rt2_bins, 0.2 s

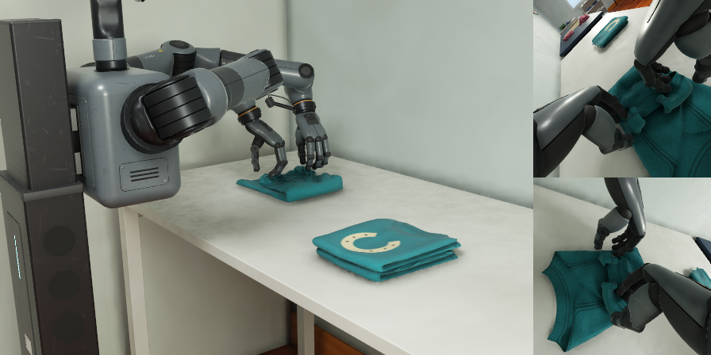R 530 211 59, -13 14 -98, 68 -71 -19, 31, tips 17 23 124, 26 71 125, 6 71 125, -15 71 121. L 659 203 58, 2 14 -99, 11 98 14, 30, tips 17 -23 124, 26 -70 125, 6 -70 125, -15 -71 121. Base. Camera -431 -1353 507, 51 82 -25, 85 -53 -3

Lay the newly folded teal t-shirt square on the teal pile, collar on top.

0 127 125 141 127 127 128 172 128 128 128 128 128 128 128 128 128 128 128 128 128 127 142 120 129 126 174 128 128 128 128 128 128 128 128 128 128 128 128 128 128 128
